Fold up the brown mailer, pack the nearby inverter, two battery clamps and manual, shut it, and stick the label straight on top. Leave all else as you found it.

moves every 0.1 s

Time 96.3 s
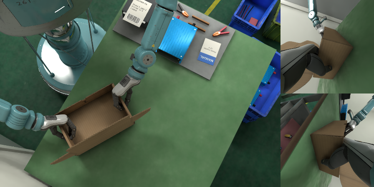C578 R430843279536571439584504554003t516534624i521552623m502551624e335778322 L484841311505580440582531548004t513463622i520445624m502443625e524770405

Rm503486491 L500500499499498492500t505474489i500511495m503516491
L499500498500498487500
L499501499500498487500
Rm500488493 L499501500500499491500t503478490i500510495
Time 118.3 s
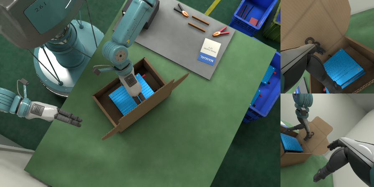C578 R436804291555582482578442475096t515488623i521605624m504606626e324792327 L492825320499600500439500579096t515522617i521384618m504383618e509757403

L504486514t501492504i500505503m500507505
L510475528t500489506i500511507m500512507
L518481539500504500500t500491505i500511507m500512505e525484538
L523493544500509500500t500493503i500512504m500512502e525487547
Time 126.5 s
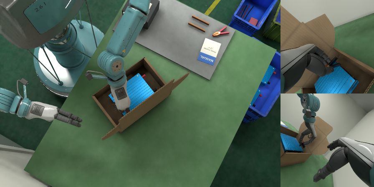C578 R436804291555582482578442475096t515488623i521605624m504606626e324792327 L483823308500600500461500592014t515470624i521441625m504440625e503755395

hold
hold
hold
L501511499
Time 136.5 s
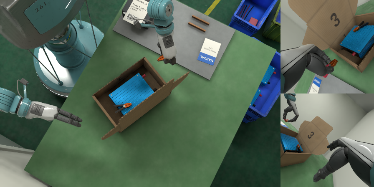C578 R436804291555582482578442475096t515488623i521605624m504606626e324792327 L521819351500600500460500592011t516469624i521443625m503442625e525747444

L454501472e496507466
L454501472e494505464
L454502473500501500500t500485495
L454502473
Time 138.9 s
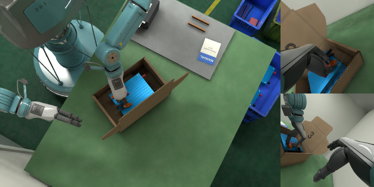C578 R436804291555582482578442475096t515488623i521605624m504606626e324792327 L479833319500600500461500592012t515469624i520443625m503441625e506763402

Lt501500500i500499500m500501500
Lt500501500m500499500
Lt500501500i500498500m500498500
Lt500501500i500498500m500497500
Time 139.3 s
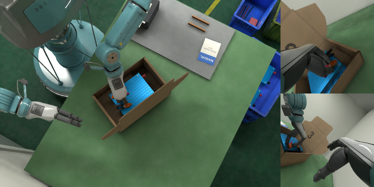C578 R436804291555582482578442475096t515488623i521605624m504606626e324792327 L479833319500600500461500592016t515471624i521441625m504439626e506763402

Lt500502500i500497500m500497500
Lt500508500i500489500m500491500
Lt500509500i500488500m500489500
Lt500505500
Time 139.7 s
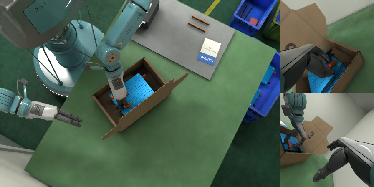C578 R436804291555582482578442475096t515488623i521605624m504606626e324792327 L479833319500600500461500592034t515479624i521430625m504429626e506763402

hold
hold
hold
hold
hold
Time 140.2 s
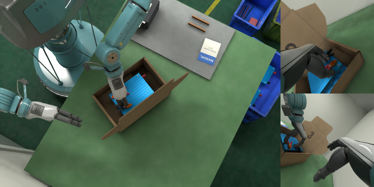C578 R436804291555582482578442475096t515488623i521605624m504606626e324792327 L479833319500600500461500592036t515479624i521428625m504427626e506763402

L500491500e503492498
L500476500e506483499
L500474500
L500486500
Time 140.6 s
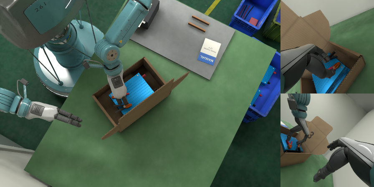C578 R436804291555582482578442475096t515488623i521605624m504606626e324792327 L479826319500600500461500592036t515479624i521428625m504427626e508758402

L500497500
hold
hold
L509486510
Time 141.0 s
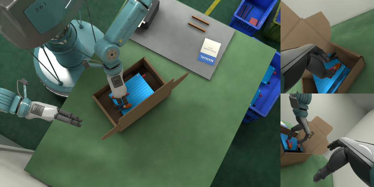C578 R436804291555582482578442475096t515488623i521605624m504606626e324792327 L479825319500600500461500592036t515479624i521428625m504427626e508757402

L521474521
L534480528500498500500
L543493530501495500500e521489535
L547499530501490499500e518491534
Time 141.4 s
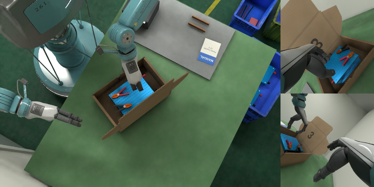C578 R437804291555582482578442475096t515488623i521605624m504606626e324792327 L495817331500600500456500590036t515479624i521428625m504427626e517752414

L547500530501486499500e514494531
L547501530502485499500
L548500530502484498500
L547500530502484498500
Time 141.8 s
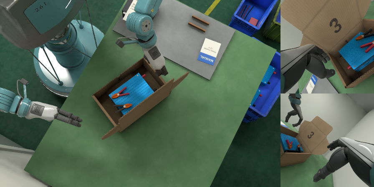C578 R436804291555582482578442475096t515488623i521605624m504606626e324792327 L516818344502600502437499577036t515479624i521428625m504427626e522750428

L547500530502485499500e506495526
L547500530502485499500e505493525
L548500529501484498500e503496522
L547501530501484498500e502498520
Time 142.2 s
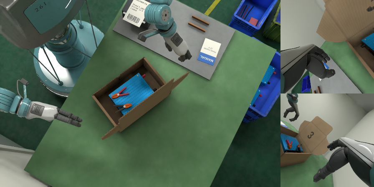C578 R436804291555582482578442475096t515488623i521605624m504606626e324792327 L536818357503600505420499560036t515479624i521428625m504427626e524748439

L547500530502485498500e501499518
L547500530502485498500e501498515
L547500530502484498500e501497511
L547500529501484499500
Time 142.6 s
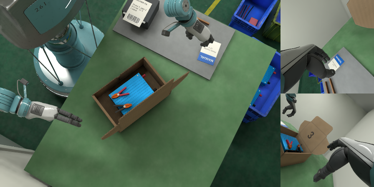C578 R436804291555582482578442475096t515488623i521605624m504606626e324792327 L557818371504600508408500540036t515479624i521428625m504427626e525747446

L547501529501486499500
L546507529501491499500
L542515527
L529531519e498512499
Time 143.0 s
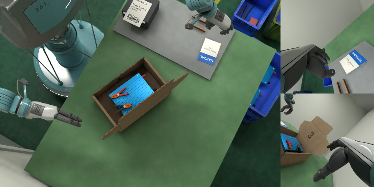C578 R436804291555582482578442475096t515488623i521605624m504606626e324792327 L576822383503600510404500530036t515479624i521428625m504427626e524749450

L514542509e497517491
L504531502
L500512500500500499500
hold
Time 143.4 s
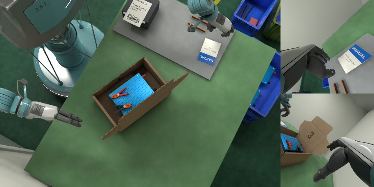C578 R436804291555582482578442475096t515488623i521605624m504606626e324792327 L578833384504599510405500530036t515479624i521428625m504427626e523754447

hold
L500519499
L500536498
L500534499
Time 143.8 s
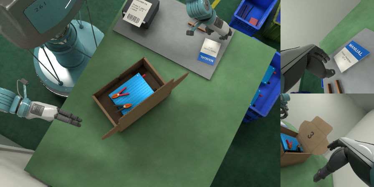C578 R436804291555582482578442475096t515488623i521605624m504606626e324792327 L578842384503599510405500530036t515479624i521428625m504427626e522758444

L500522499
L499511497
L497503492
L493502483500502500500i501499500
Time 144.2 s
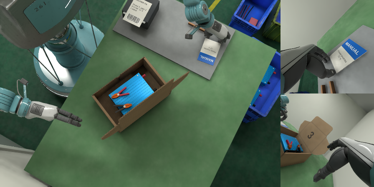C578 R436804291555582482578442475096t515488623i521605624m504606626e324792327 L577846382504599510405501530036t515479624i520428625m504427626e521762441

L491502475500504500500e498501482
L489502470500505501500i501498500e497501479
L488501469500505501500e496502478
L488501470500505500500
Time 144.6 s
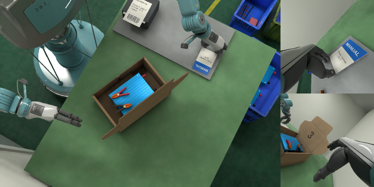C578 R436804291555582482578442475096t515488623i521605624m504606626e324792327 L573846370504599509407501536037t515479624i521427625m504427626e520763433

L487501471500505500500i501499501
L487502472500504500500
L486502472500503500500
L486502473
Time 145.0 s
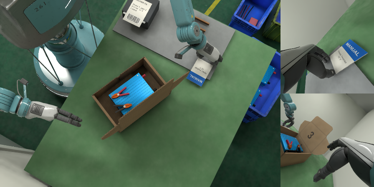C578 R436804291555582482578442475096t515488623i521605624m504606626e324792327 L568846358505599509409501541037t515479624i521427626m504427626e517764424

L487502477i501500500
L491502486
hold
Li501500500
hold
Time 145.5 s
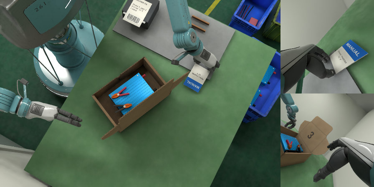C578 R436804291555582482578442475096t515488623i521605624m504606626e324792327 L565846353506599509409501541037t515479624i521427625m504427626e515765420

L498501499t500503500i501497500m501498500
L498496499500501501500t501510500i501490500m501492500
L499491499499502502500t501517500i501483500m500487500
L499488497t500517500i500482500m500484500
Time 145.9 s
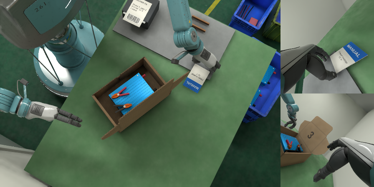C578 R436804291555582482578442475096t515488623i521605624m504606626e324792327 L565844353504600508409500542061t516491624i522414626m504417626e516764421

L498490495498501501500t500514500i499487500m500485500e504492501
L496494492498501501500
L495496491498501501500
L494498489498502501500
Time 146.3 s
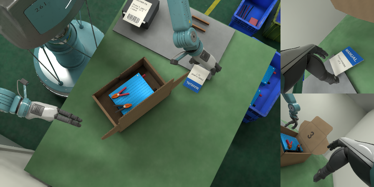C578 R436804291555582482578442475096t515488623i521605624m504606626e324792327 L563841349503600505410500544082t515502624i521404626m504405626e517762420

L494500489498502501500
L494502489
L494502489499501501500
L494501489498501501500
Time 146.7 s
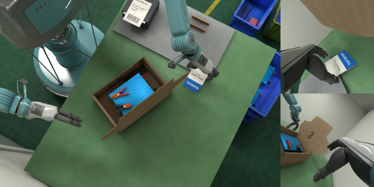C578 R436804291555582482578442475096t515488623i521605624m504606626e324792327 L560842344501600503411500546083t515502624i521404626m504405626e515763417

L494501490498501501500
L494501489498502501500
L495502490498502501500
L497501494
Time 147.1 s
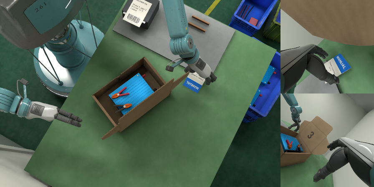C578 R436804291555582482578442475096t515488623i521605624m504606626e324792327 L558842340500600500412500547083t515502624i521404626m504405626e514764415

hold
hold
hold
L500507500500501500500
L499513499500502500500
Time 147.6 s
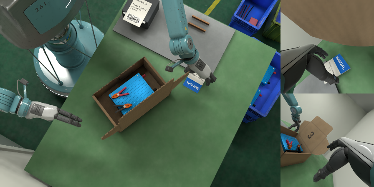C578 R436804291555582482578442475096t515488623i521605624m504606626e324792327 L558843339500600500412500548083t515502624i521404626m504405626e513765414

L499516499500502500500
L500514499500502500500
L499509500
hold
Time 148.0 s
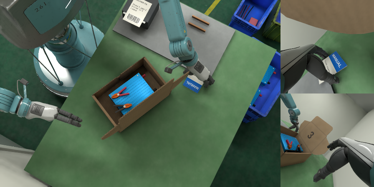C578 R436804291555582482578442475096t515488623i521605624m504606626e324792327 L557849339500600500414500550083t515502624i521404626m504405626e510768412

hold
hold
Lt500495500i500504500m500505500
Li500510500m500510500
Lt500495500m500505500
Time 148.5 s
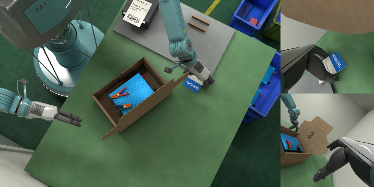C578 R436804291555582482578442475096t515488623i521605624m504606626e324792327 L557849339500600500414500550072t516498624i521411626m504409626e510768412

Lt500495500i500503500m500505500
Lt499495500i500502500m500504500
Lt500498500i500501500m500501500
Lt500498500i500503500
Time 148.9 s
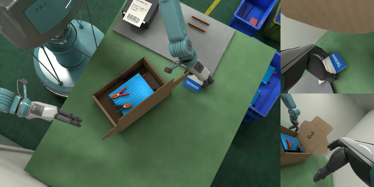C578 R436804291555582482578442475096t515488623i521605624m504606626e324792327 L557849339500600500414500550068t515495624i521413626m504411625e510768412

Lt500497500i500504500m500501500
Lm500502500
hold
Lt500497500m500503500
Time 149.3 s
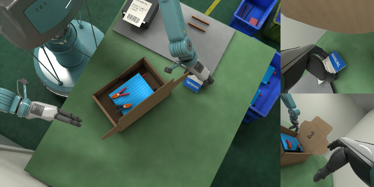C578 R436804291555582482578442475096t515488623i521605624m504606626e324792327 L557849339500600500414500550067t515494624i521414626m504411625e510768412

hold
Lt501497500
L500489500
L500468500t501497500i500504500e515478512
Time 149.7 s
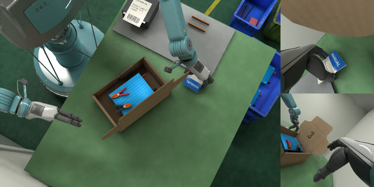C578 R436804291555582482578442475096t515488623i521605624m504606626e324792327 L557845339500600500414500550065t516493624i521414626m504413625e511768413

L501451500e519469516
L500448501t500496500m500502500e516469515
L498449503500502501500e515471517
L495451507500505500500e515472521
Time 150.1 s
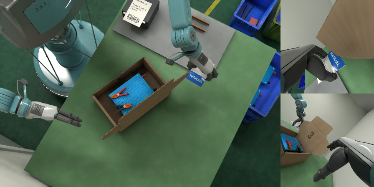C578 R436804291555582482578442475096t515488623i521605624m504606626e324792327 L557823340500600500415500552061t516492624i521416626m504415625e519754420

L488463517500507500500t500498500
L478479530500508501500
L471493538500508501500t500499500
L469501541501508500500
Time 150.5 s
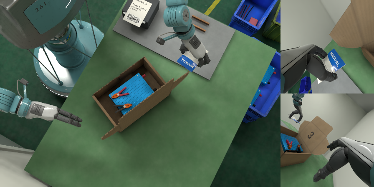C578 R436804291555582482578442475096t515488623i521605624m504606626e324792327 L547815353501600499421501562061t516492624i521416626m504415625e524748437

L465505533501508500500e502498535
L459505517500508501500t500499500e500500519
L456503498500508501500i500501500e500502499
L457502480501507501500e499504478
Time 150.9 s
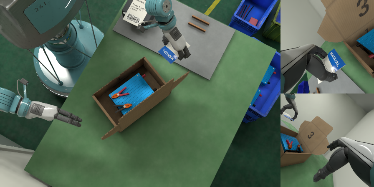C578 R436804291555582482578442475096t515488623i521605624m504606626e324792327 L529816358501600500429501570062t516492624i521416626m504415625e524748446

L460501468501507501500e498503467
L461501465500508501500t500499500e496502464
L462501465500507500500
L463502464500505500500
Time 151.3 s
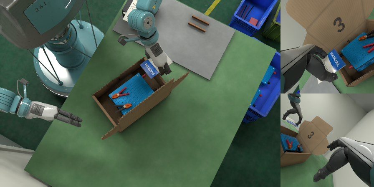C578 R436804291555582482578442475096t515488623i521605624m504606626e324792327 L513817343500600500437500577062t516493624i521416626m504415625e523749431

L465505463500503500500
L468508461
L477507469e485506466
L489503485
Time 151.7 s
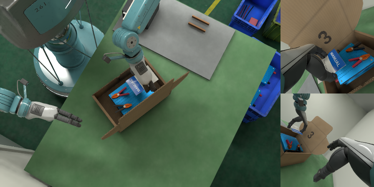C578 R436804291555582482578442475096t515488623i521605624m504606626e324792327 L501819328500600500438500578062t516493624i521416626m504415625e516753414

hold
hold
L500500500
L500509499
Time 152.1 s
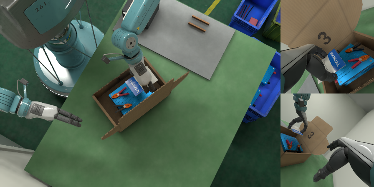C578 R436804291555582482578442475096t515488623i521605624m504606626e324792327 L501820328500600500438500578062t516493624i521416626m504415625e516753413

L501524499
L501531499
L501526499
L500518499
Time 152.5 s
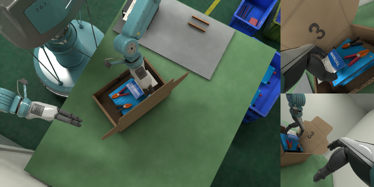C578 R436804291555582482578442475096t515488623i521605624m504606626e324792327 L501831328500600500438500578062t516493624i521416626m504415625e514760412

L500513500
L500508500
hold
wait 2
Lt500499500i500501500
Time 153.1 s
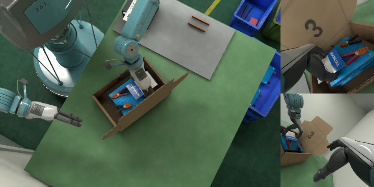C578 R436804291555582482578442475096t515488623i521605624m504606626e324792327 L501834328500600500438500578062t516493624i521416626m504415625e513762412

Lt499500500i500501500
Lt500501500i500499500m500499500
Lt500502500i500498500m500498500
Lt500502500i500497500m500497500
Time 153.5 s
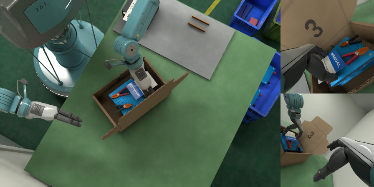C578 R436804291555582482578442475096t515488623i521605624m504606626e324792327 L501834328500600500438500578065t515495624i522414626m504414625e513762412

Lt500503500i500497500m500496500
Lt500508500i500491500m500492500
Lt500506500i500493500
hold
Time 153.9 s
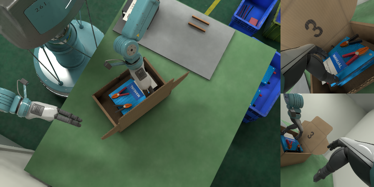C578 R436804291555582482578442475096t515488623i521605624m504606626e324792327 L501834328500600500438500578080t515501624i522406626m504407626e513762412

hold
hold
hold
L500491500e502492500
L500475500e506482501
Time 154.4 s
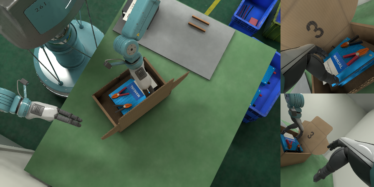C578 R437804291555582482578442475096t515488623i521605624m504606626e324792327 L501831328500600500438500578081t515502624i522405626m504405625e513761412

L500473500
L500486500
hold
hold
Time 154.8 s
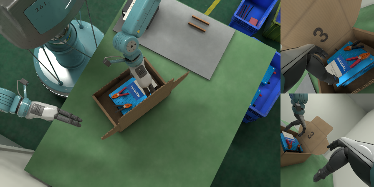C578 R436804291555582482578442475096t515488623i521605624m504606626e324792327 L501825328500600500438500578081t515502624i522405626m504405625e515756412

R515488504499497495500 L509488516t500502500i500497500m500497500
R531476508499494489500 L518476531499501500500t500508500i500492500m500491500
R538472510498493487500 L523473535495503498500t500510499i499492499m500489500
R538472509498494487500 L524476532490505495500i499493498e517487551
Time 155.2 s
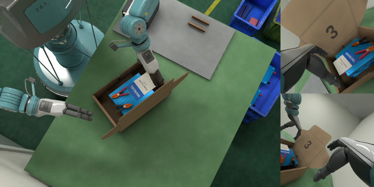C578 R450794295567572485570431483096t515488623i521605624m504606626e331795323 L509816339503600494440506580096t515511624i521397625m504396626e521752425

R537472508498494487500 L525479529487506494500i500496499
R537472509498493487500 L528481527486507493500
R538474508498493487500 L532485525486507493500
R540477505498493487500 L534487522485507493500
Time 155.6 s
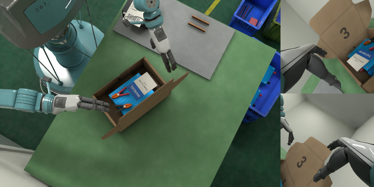C578 R467782298581557491557418491096t515488623i521605624m504606626e346799317 L522808350511596473451529582096t515512623i521394624m504394626e524750449

R543483501498494487500 L536487518485507493500
R545488498498494488500 L537488515485507493500e493502538
R546493494498495491500 L537487506485507493500
R543498491499497494500 L534485496485507493500
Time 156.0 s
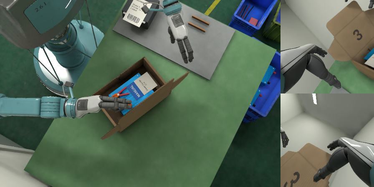C578 R487777297590544496544410498096t515488623i521606624m504606626e362796306 L538802353517585451464552577096t515512623i521394624m504394626e522752465

R527500493499499497500 L528485482485507492500
R509500497 L522485472485507492500
L516486466485507493500
L513487464486506493500
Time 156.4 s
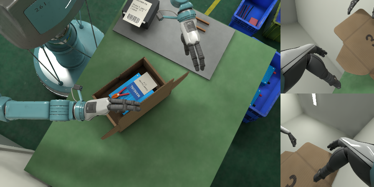C578 R491777296590543496542409499096t515488623i521606624m504606626e368794303 L547795341519571432478571567096t515512623i521394624m504394626e519764461

R500501500 L514488461490504495500
L514487460494502497500
L508489473
hold
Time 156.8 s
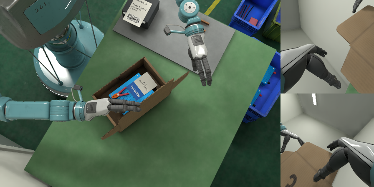C578 R491777296590543496543410498096t515488623i521606624m504606626e368794303 L552790327520565426483576562096t515512623i521394624m504394626e518772446

hold
hold
R500508499
R498515501
